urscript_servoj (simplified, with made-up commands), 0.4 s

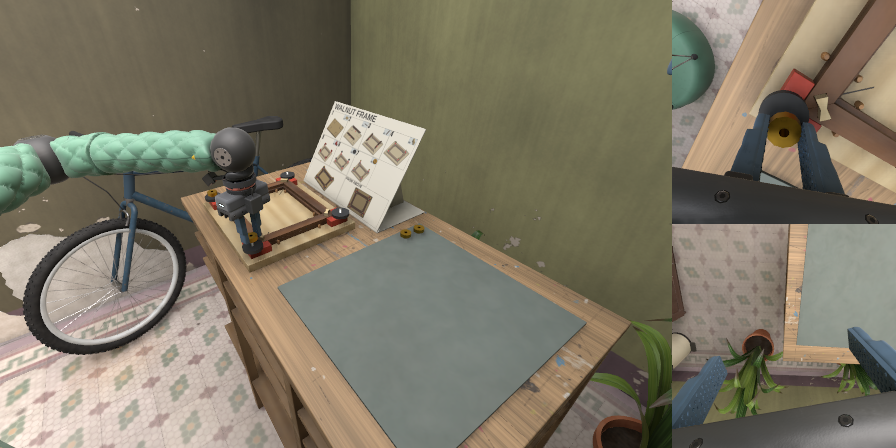R joints 126 60 -92 98 -67 115 -137, 677 -419 483, 0 0 -100, 0 100 0, 110. L joints 80 57 -78 124 -93 96 159, 635 237 86, 0 0 -100, 100 5 0, 27. Torso joints 610. Base. Camera 284 -330 519, 64 55 -54, 64 -77 -3
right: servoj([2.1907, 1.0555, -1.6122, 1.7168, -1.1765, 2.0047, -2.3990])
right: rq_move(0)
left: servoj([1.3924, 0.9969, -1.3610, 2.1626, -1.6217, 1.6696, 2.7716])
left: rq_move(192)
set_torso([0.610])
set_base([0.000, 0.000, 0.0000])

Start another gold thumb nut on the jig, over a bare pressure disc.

left: servoj([1.3802, 0.9976, -1.3662, 2.1628, -1.6355, 1.6602, 2.7703])
left: rq_move(255)
set_base([0.000, 0.000, -0.0002])
